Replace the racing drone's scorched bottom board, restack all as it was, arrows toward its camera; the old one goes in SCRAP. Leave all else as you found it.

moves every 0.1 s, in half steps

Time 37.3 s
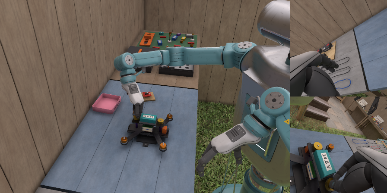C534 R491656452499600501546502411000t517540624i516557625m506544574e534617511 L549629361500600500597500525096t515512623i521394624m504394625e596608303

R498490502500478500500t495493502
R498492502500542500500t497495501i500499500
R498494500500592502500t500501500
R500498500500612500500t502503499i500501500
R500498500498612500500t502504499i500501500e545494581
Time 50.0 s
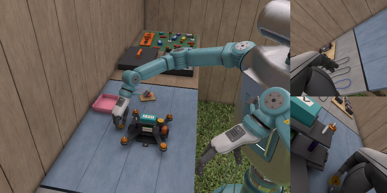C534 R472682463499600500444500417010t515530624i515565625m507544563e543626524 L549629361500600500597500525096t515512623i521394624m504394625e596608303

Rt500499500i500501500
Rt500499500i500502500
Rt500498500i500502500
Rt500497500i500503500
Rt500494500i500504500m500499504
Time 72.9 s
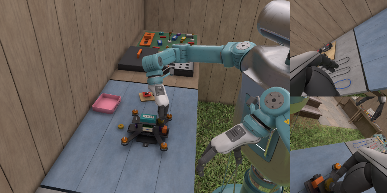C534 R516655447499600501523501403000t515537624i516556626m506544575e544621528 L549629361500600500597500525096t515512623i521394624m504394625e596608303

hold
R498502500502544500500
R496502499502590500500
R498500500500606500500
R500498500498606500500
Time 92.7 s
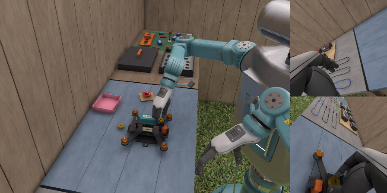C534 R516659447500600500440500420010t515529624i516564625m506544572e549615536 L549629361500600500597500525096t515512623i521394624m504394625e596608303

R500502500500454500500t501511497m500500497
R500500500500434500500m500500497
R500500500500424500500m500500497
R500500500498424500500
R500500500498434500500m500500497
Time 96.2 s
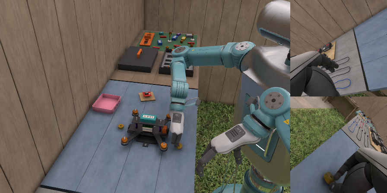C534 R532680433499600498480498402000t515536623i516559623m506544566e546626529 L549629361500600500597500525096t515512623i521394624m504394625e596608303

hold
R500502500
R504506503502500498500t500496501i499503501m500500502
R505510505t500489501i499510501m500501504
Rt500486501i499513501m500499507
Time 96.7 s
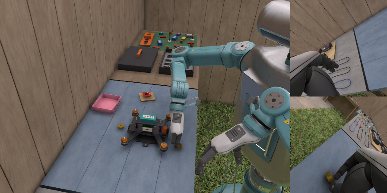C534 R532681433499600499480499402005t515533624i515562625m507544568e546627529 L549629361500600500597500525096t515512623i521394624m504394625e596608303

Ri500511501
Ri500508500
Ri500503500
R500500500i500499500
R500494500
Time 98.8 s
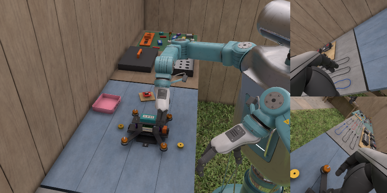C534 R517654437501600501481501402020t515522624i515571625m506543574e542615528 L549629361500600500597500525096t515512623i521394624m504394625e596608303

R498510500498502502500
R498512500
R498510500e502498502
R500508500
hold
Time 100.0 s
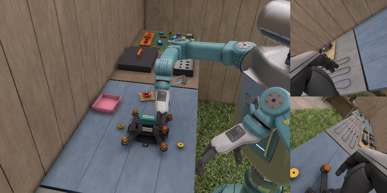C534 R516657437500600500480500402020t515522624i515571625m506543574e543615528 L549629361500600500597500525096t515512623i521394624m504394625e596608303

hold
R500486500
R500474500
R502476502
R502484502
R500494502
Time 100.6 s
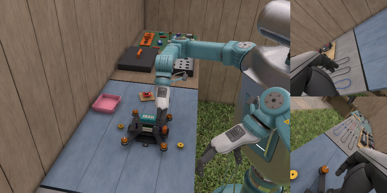C534 R517652437500600500480500402020t515522624i515571625m506543574e542614529 L549629361500600500597500525096t515512623i521394624m504394625e596608303

R500502500
hold
hold
hold
R500510500
R500518500
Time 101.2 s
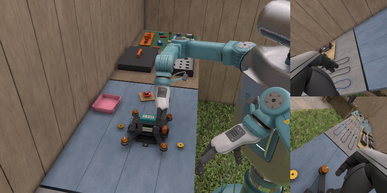C534 R517653437500600500480500402020t515522624i515571625m506543574e543614529 L549629361500600500597500525096t515512623i521394624m504394625e596608303

R498522500
R498518500
R500512500
hold
hold
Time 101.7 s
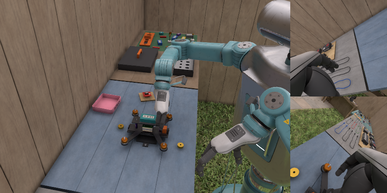C534 R516657437500600500480500402020t515522624i515571625m506543574e543616529 L549629361500600500597500525096t515512623i521394624m504394625e596608303

hold
Rt500504500i500495500
hold
Rt500504500i500495500
Rt500503501i500495500
Rt500503500i500495500
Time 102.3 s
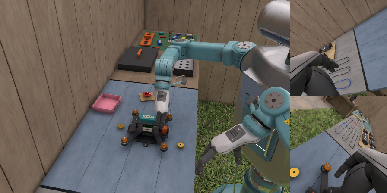C534 R516657437500600500480500402012t515527624i516565626m506543574e543616529 L549629361500600500597500525096t515512623i521394624m504394625e596608303

Rt500504500i500494500
Rt500505500i500494500
Ri500494500
Rt500504500i501494500
Rt500505500i501494500
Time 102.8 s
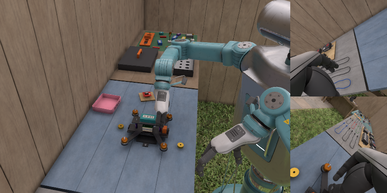C534 R516657437500600500480500402002t515533625i516556626m506543574e543616529 L549629361500600500597500525096t515512623i521394624m504394625e596608303

Rt500505500i501494500
Rt500505500i501495499
Rt499505500
Rt500505500
R500494500t500505500
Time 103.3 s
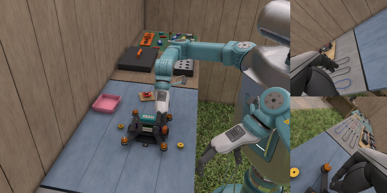C534 R516657437500600500480500402000t515539625i517552625m506543574e543616529 L549629361500600500597500525096t515512623i521394624m504394625e596608303

R502484500t500504498i500497499
R510486497t500505498i500495499m500500498
R523500493m500500497
R536526491m500500497
R546552488m500500497
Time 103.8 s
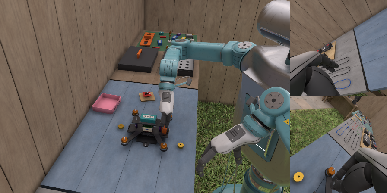C534 R522658436500600500480500402000t515540624i517551626m507543571e543616529 L549629361500600500597500525096t515512623i521394624m504394625e596608303

R550570487m500500497
R550582487498498500500e508532499
R540582490
R525572493
R515554496
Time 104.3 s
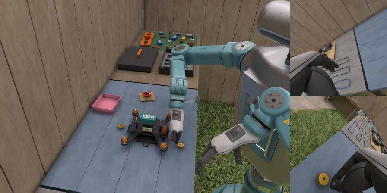C534 R532677434500600500481500402000t515540624i517551626m507543568e545625529 L549629361500600500597500525096t515512623i521394624m504394625e596608303

R506536499t501503499
R500520500
Rt501505498i501495498
Rt501508497i501492497m500501498
Rt501509497i502491497m500500497
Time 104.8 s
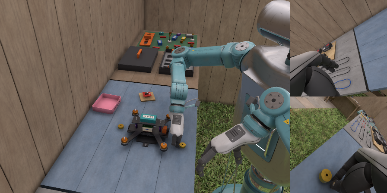C534 R533682433500600499481500402000t515540624i517550625m507544567e546627529 L549629361500600500597500525096t515512623i521394624m504394625e596608303

Rt501510497i502491497m500500497
Rt501510497i502490496m500500497
R500496500
R500482500t501501499i500501500m500500501
R498462500t500485500i498518501m500500506
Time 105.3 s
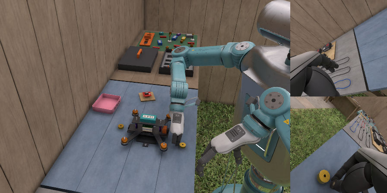C534 R532679433500600499481499402000t515539624i518551625m507544565e546626529 L549629361500600500597500525096t515512623i521394624m504394625e596608303

R493440503t500476500i498528500m500500509
R485424508t500477500i498525500m500499507
R467416518t500486500m500500502
R450418527502500500500t500495500m500500502
R434428535
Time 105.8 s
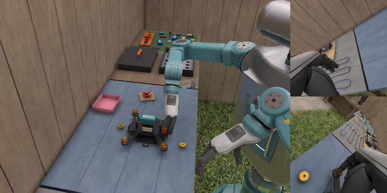C534 R524659438500600500481500402030t515516624i515578626m507543573e545617531 L549629361500600500597500525096t515512623i521394624m504394625e596608303

R426440540
R421452543
R423466542
R436488535e498490500
R452508525e498498498
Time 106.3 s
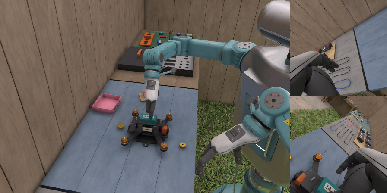C534 R505650448500600500481500402030t515516624i515578626m507543574e545612532 L549629361500600500597500525096t515512623i521394624m504394625e596608303

R474528514e500508498
R491538505e502512500
R498534500
R500524500
hold
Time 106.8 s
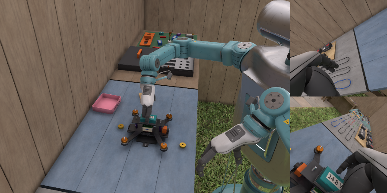C534 R503658449500600500481500402030t515516624i515578626m507543574e545615532 L549629361500600500597500525096t515512623i521394624m504394625e596608303

hold
R500500500
R500502500
R500504500500502500500
hold
hold
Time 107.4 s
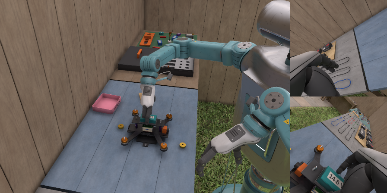C534 R503658449500600500480500402030t515516624i515578626m507543574e545615532 L549629361500600500597500525096t515512623i521394624m504394625e596608303

hold
Rt500507500i500495500
hold
Ri500495500
Rt500504500i500494500
Rt500504500i500494500
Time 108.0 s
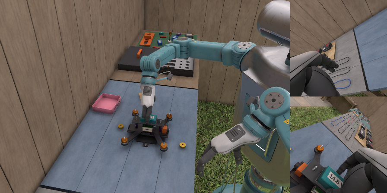C534 R503658449500600500480500402020t515522624i515571626m507543574e545615532 L549629361500600500597500525096t515512623i521394624m504394625e596608303

Rt500499500i500494500
Rt500502499i500497499
Rt501508498i501491498m500500498
Rt501516496i501487496m500500497
Rt501517496i502485496m500500497
R500496500i502485496m500500497
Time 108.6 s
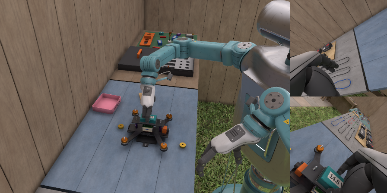C534 R503658449500600500480500402017t515524624i515568625m507543571e545615532 L549629361500600500597500525096t515512623i521394624m504394625e596608303

R500492500m500500497
R500486500m500500497
R500480500m500500497
R500476500
R500474498m500500497
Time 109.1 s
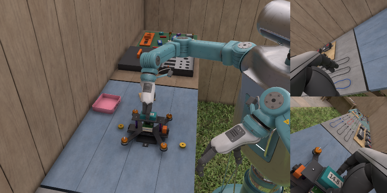C534 R503654449500600500480500402017t515524624i515568625m507543567e545614532 L549629361500600500597500525096t515512623i521394624m504394625e596608303

R499474492
R497474481m500500497
R492484460
R485500435
R480516414m500501499
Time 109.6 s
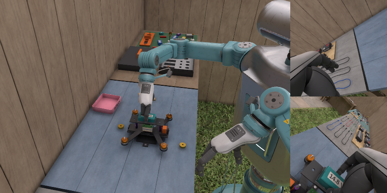C534 R501651438500600500480500402017t515524624i515568625m507543564e540613525 L549629361500600500597500525096t515512623i521394624m504394625e596608303

R477528404e459510421
R477542404e465514418
R479550408e471520417
R481562419e480528424
R484572431e489532434
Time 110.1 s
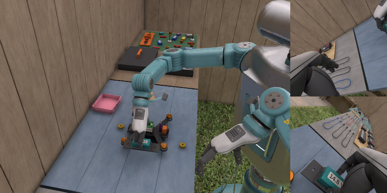C534 R495664415500600501480501402017t515524624i515568625m507544563e531618503 L549629361500600500597500525096t515512623i521394624m504394625e596608303

R489574452
R495570477
R499560496
R500540502
R500520502
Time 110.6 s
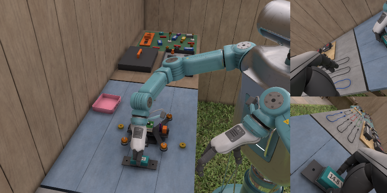C534 R494679410500600500480500402017t515524624i515568625m507544563e532626496 L549629361500600500597500525096t515512623i521394624m504394625e596608303

R500508500
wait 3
Rt501508499i501492499
Rt501500500i500499500
Rt500499500i500501500
Rt500499500i500502500
Rt500498500i500502500
Rt500497500i500503500
Rt500493500i500507500m500499504
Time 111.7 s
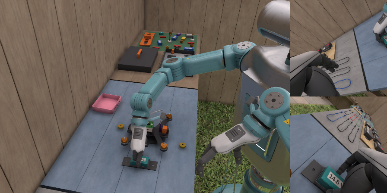C534 R494679410500600500480500402022t515521624i515571626m507544563e532626496 L549629361500600500597500525096t515512623i521394624m504394625e596608303

Rt500495500m500500506
Rm500500506
Rm499500506
Rm499500505
Rm500500504
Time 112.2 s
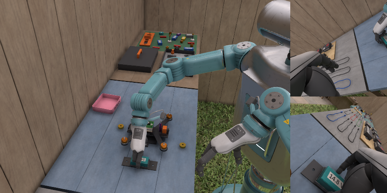C534 R494679410500600500480500402030t515516624i515578626m506544572e532626496 L549629361500600500597500525096t515512623i521394624m504394625e596608303

R500492500
R500480500
R500468502
R501462504
R503456519
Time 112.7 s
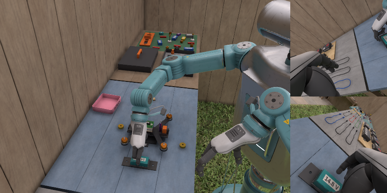C534 R494673410500600500480500402030t515516624i515578626m507544574e532624497 L549629361500600500597500525096t515512623i521394624m504394625e596608303

R508450544
R515446567498502498500e510472568
R520448586e520472584
R523456596499500496500e530476589
R524464600499500496500
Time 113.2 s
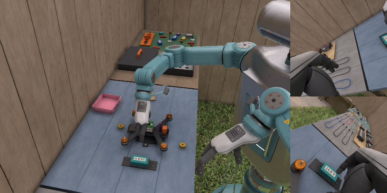C534 R498660429501600499479499402030t515516624i515578626m507544574e536617515 L549629361500600500597500525096t515512623i521394624m504394625e596608303

R523476596
R520488588501500496500
R515502567501502496500
R508510540
R504512517
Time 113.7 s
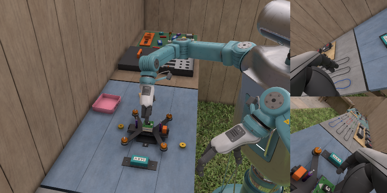C534 R503658448503600498478499403030t515516624i515578626m507544574e545616531 L549629361500600500597500525096t515512623i521394624m504394625e596608303

R499510504
R500506500
hold
R500500500
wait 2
R498504500500498500500t501506500i500494500
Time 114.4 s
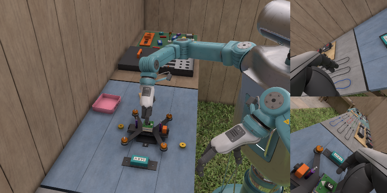C534 R503659449503600499478499403030t515516624i515578626m507544574e545616532 L549629361500600500597500525096t515512623i521394624m504394625e596608303

R498508500t501511500i500488500
R498510500t500512500
R500510500t500506499i500493498
R500510500t500499500i500497499
R500510500t500502500i500499500
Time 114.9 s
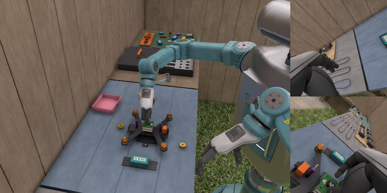C534 R503661449503600499479499402013t515526624i515565624m507544574e545617531 L549629361500600500597500525096t515512623i521394624m504394625e596608303

R500508500498500500500t501507499i501492499m500500499
R500508500t500500501i500500501m500500501
R500508500t500502500i500498500
R500510500t499499501i499504501
hold
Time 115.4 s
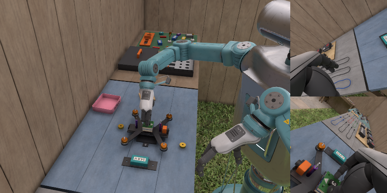C534 R503664449503600498479499402010t516528624i516563625m507544575e546618532 L549629361500600500597500525096t515512623i521394624m504394625e596608303

hold
hold
Rt500504500i500497500
Rt500506500i500495500
Rt500506500i501494500
Rt500506500i501494500
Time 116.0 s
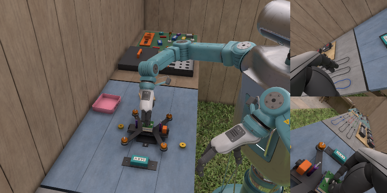C534 R503664449503600498479499402004t515533625i516560626m507544575e546618532 L549629361500600500597500525096t515512623i521394624m504394625e596608303

Rt500501500i501494500
Rt500500499i500494500
Rt500505499i500497499
Rt501510497i501495497m500500498
Rt501511497i501495497m500500497
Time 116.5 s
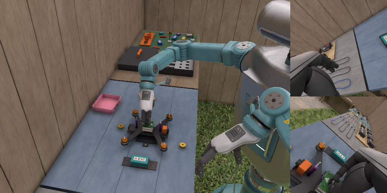C534 R503664449503600498479499402001t515534625i516557625m507544574e546618532 L549629361500600500597500525096t515512623i521394624m504394625e596608303

Ri501494498
R500500498m500500497
Rt500508498m500500497
Rm500500497
hold
R500496498m500500497
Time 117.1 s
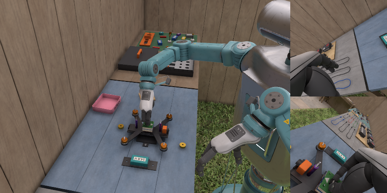C534 R503664449503600498479499402001t515534625i516557625m507544569e546618532 L549629361500600500597500525096t515512623i521394624m504394625e596608303

R500492500
R500484500
R500476500m500500497
R501474506500504500500
R502478516500512500500
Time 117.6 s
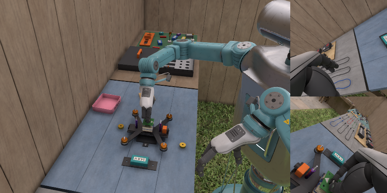C534 R503660449503600498478499403001t515535625i516557626m507544565e546617532 L549629361500600500597500525096t515512623i521394624m504394625e596608303

R506488531500520500500
R508498544500528500500
R509510550500534500500
R509516554500536500500
R510522554500536498500
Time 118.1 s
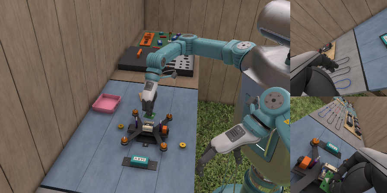C534 R505660460502600497453498412001t515535625i516557626m507544565e555614542 L549629361500600500597500525096t515512623i521394624m504394625e596608303

R510526554500536498500
R509532554500536500500
R509536554500536500500
R510544554502536500500
R511552552502534500500
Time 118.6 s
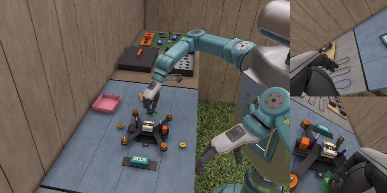C534 R507669475502600497427499432001t515535625i516557626m507544565e567612551 L549629361500600500597500525096t515512623i521394624m504394625e596608303

R508556542500528500500
R506556531500520500500
R504544517500512500500
R501528506
R500514500
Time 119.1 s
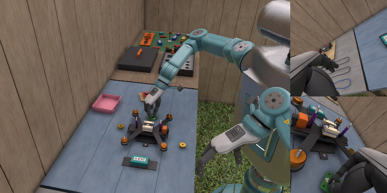C534 R508681482501600496417499445001t515535625i516557626m507544565e571613553 L549629361500600500597500525096t515512623i521394624m504394625e596608303

hold
hold
Rt502506498i501495498
Rt500502500i500498500
Rt500499500i500501500
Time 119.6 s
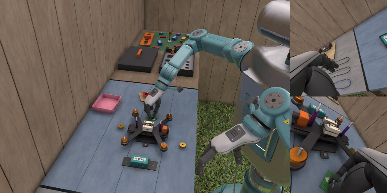C534 R508681482501600496417499444002t515534625i516558626m507544564e570613552 L549629361500600500597500525096t515512623i521394624m504394625e596608303

Rt500499500i500501500
Rt500498500i500502500
Rt500498500i500503500
Rt500494500i499506500m500500502
Rt500490499i499510499
Rt500485499i499514499m500497505
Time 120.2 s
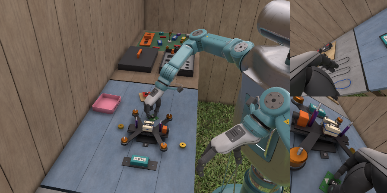C534 R508681482501600496417499444011t515528625i515564626m507544566e570613552 L549629361500600500597500525096t515512623i521394624m504394625e596608303

Rt501486500i500515500m499499506
Rt500490500
Rm500501505
Rm500501503
hold
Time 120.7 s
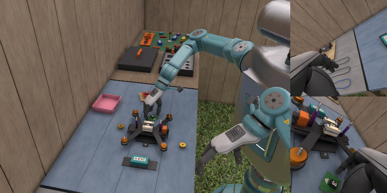C534 R508681482501600496417499444031t515514624i515579626m506543573e570613552 L549629361500600500597500525096t515512623i521394624m504394625e596608303

R500496500
R498482498500502500500
R497464492498506500500
R497452479496518497500
R495448467494528497500
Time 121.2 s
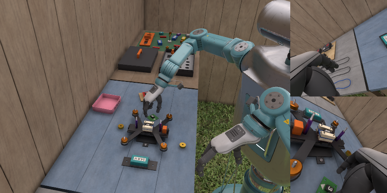C534 R508675479502600495414499450032t515514624i515579626m506544574e570612552 L549629361500600500597500525096t515512623i521394624m504394625e596608303

R492452456494534497500e464500481
R491456452492538497500e457504476
R490460454492538497500e456512471
R492466454492538499500
R493468452492538499500
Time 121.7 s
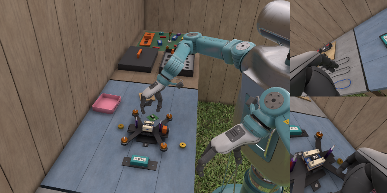C534 R506664467501599488402499481032t515514624i515579626m506544574e559614546 L549629361500600500597500525096t515512623i521394624m504394625e596608303

R493472452492538499500
R492478454492538501500
R494486457492536501500
R495496463494530501500
R496510471496522501500
